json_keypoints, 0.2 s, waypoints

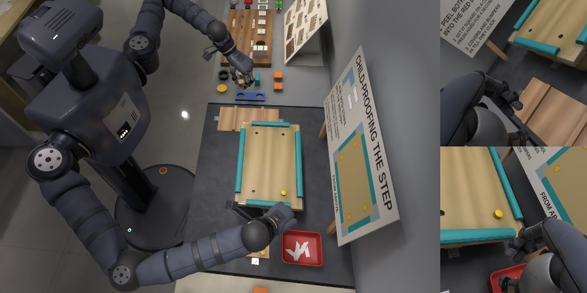R 644 -74 162, 3 8 -100, 42 90 8, 24, tips 15 27 125, 24 66 126, 6 67 125, -10 40 66, -22 39 59. L 357 401 202, 0 0 -100, -99 16 0, 25, tips 15 -27 124, 24 -67 126, 6 -67 125, -10 -40 66, -22 -39 59. Base. Camera 646 -363 1035, -26 47 -85, 92 38 -7
{"right": {"points": [640.6, -82.7, 281.9, 635.1, -93.5, 160.5, 653.4, -53.7, 164.1], "thumb": [15.1, 27.5, 124.5], "index": [23.6, 66.4, 125.6], "middle": [6.3, 66.5, 125.1], "ring": [-9.6, 40.2, 65.9], "little": [-21.6, 39.1, 59.5]}, "left": {"points": [357.1, 400.3, 321.7, 334.4, 404.2, 201.8, 378.9, 396.9, 201.6], "thumb": [14.8, -27.0, 124.2], "index": [23.9, -67.2, 125.7], "middle": [6.4, -66.9, 125.4], "ring": [-9.9, -40.3, 66.3], "little": [-21.6, -39.2, 59.0]}, "base": [0.0, 0.0, 0.000]}

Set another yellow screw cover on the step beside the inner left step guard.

{"right": {"points": [637.7, -124.8, 239.0, 628.1, -137.6, 118.0, 653.6, -101.7, 120.2], "thumb": [15.2, 27.4, 124.5], "middle": [6.6, 65.8, 125.0], "ring": [-9.7, 40.2, 65.7], "little": [-21.4, 39.0, 59.0]}, "left": {"points": [356.4, 400.4, 321.4, 333.8, 404.3, 201.5, 378.2, 397.0, 201.3], "thumb": [15.1, -27.5, 124.3], "index": [23.9, -66.8, 125.6], "middle": [6.4, -66.2, 125.3], "ring": [-9.9, -40.3, 66.5], "little": [-21.4, -39.2, 59.0]}}
